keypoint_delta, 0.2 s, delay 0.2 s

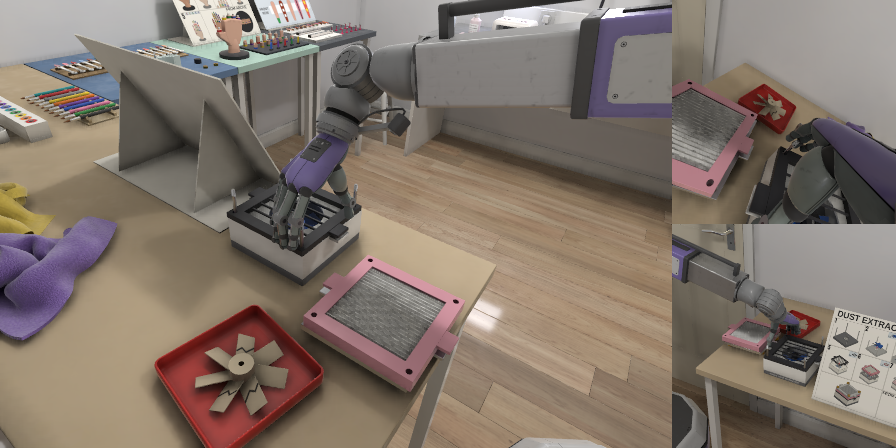R -8 369 504, 9 99 -8, -71 1 -70, 93, tips 17 -14 120, 21 106 117, 3 107 122, -12 108 118, -28 98 101. Base. Camera 1216, 3 58 81, 100 -5 0

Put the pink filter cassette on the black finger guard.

R499481501498501495504500502t498492497i500510495m500510494r500510494l500514490 B500500500
